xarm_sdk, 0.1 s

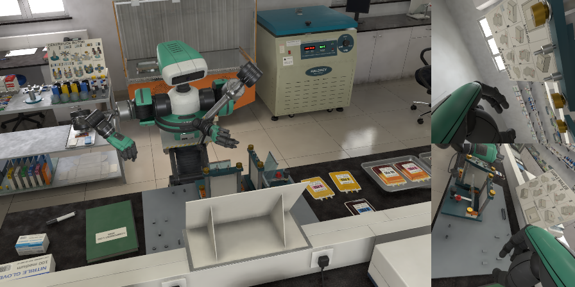R 435 -294 310, -4 3 -100, 47 88 1, 11, tips 15 29 124, 15 65 126, 7 44 74, -10 41 66, -21 40 60. L 446 168 315, 46 87 -18, -86 39 -34, 34, tips 15 -22 124, 24 -71 125, 6 -71 125, -10 -40 66, -21 -39 59. Base. Camera 1816 -171 1187, -84 15 -52, 21 98 -4
right.set_servo_cartesian([435.0, -294.1, 310.0, 179.5, -2.8, 152.0])
right.set_gripper_position(94)
right.move_thumb(15.0, 28.7, 124.4)
right.move_index(15.3, 64.7, 125.5)
right.move_middle(6.7, 44.0, 73.9)
right.move_ring(-9.7, 40.6, 66.2)
right.move_little(-21.4, 39.5, 59.5)
left.set_servo_cartesian([446.3, 168.5, 315.4, -118.5, 67.4, -54.8])
left.set_gripper_position(305)
left.move_thumb(15.4, -21.9, 124.0)
left.move_index(23.7, -71.5, 125.2)
left.move_middle(6.1, -71.2, 125.2)
left.move_ring(-9.8, -40.4, 66.0)
left.move_little(-20.9, -39.3, 59.1)
base.move(0.0, 0.0, 0.0)

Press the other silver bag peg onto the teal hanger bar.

right.set_servo_cartesian([431.2, -328.4, 312.6, 179.9, -0.8, 150.4])
right.set_gripper_position(95)
right.move_thumb(15.2, 28.9, 124.4)
right.move_index(15.0, 65.3, 125.4)
right.move_middle(6.6, 44.0, 73.3)
right.move_ring(-9.7, 40.6, 66.4)
right.move_little(-21.3, 39.5, 59.6)
left.set_servo_cartesian([446.8, 168.8, 315.1, -118.6, 67.4, -54.9])
left.move_thumb(15.6, -21.5, 124.5)
left.move_index(23.9, -71.7, 125.2)
left.move_ring(-9.9, -40.6, 65.2)
left.move_little(-21.4, -39.2, 58.6)
base.move(0.0, -0.1, 0.0)
